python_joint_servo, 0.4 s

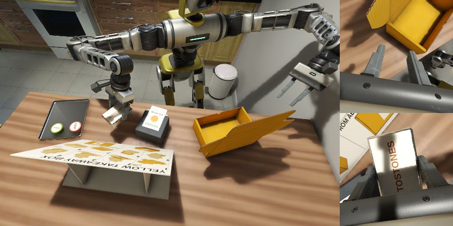R joints 103 91 -87 130 -104 104 92, 336 -423 125, 21 -33 -92, -84 -54 0, 72. L joints 118 58 -105 92 -56 67 -33, 508 213 206, 26 -53 -81, -90 -43 0, 40. Torso joints 354. Base. Camera 725 -311 660, -51 15 -85, 27 96 1
right.servo_j([1.796, 1.584, -1.520, 2.267, -1.808, 1.822, 1.607])
right.gripper.move(0.072)
left.servo_j([2.064, 1.008, -1.834, 1.606, -0.975, 1.177, -0.582])
left.gripper.move(0.040)
torso.move(0.354)
base.move(0.000, 0.000, 0.000)

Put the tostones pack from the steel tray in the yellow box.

right.servo_j([1.856, 1.225, -1.619, 2.188, -1.769, 1.753, 1.687])
right.gripper.move(0.070)
left.servo_j([2.065, 1.008, -1.833, 1.605, -0.974, 1.178, -0.583])
